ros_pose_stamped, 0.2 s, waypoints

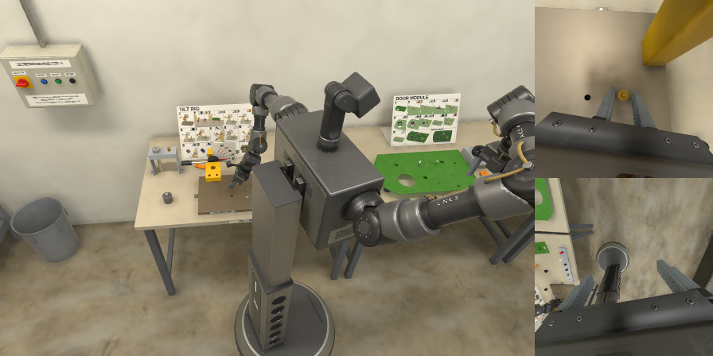R 410 -284 652, 0 0 -100, 0 -100 0, 110. L -99 543 48, -43 26 -87, 52 86 0, 29. Base. Camera -437 -650 1341, 29 64 -71, 92 -39 3
right_pose: {position: {x: 0.4097, y: -0.2845, z: 0.6517}, orientation: {x: -1.000, y: 0.000, z: 0.000, w: 0.001}}
right_gripper: {position: 0.1100}
left_pose: {position: {x: -0.0988, y: 0.5427, z: 0.0476}, orientation: {x: -0.258, y: -0.931, z: -0.070, w: 0.249}}
left_gripper: {position: 0.0295}
base: {forward: 0.0000, left: 0.0000, turn_left: 0.000}

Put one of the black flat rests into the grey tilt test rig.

right_pose: {position: {x: 0.4097, y: -0.2851, z: 0.6520}, orientation: {x: -1.000, y: 0.000, z: 0.000, w: 0.001}}
left_pose: {position: {x: -0.0878, y: 0.5350, z: 0.0735}, orientation: {x: -0.259, y: -0.931, z: -0.067, w: 0.250}}
base: {forward: 0.0000, left: 0.0000, turn_left: -0.001}
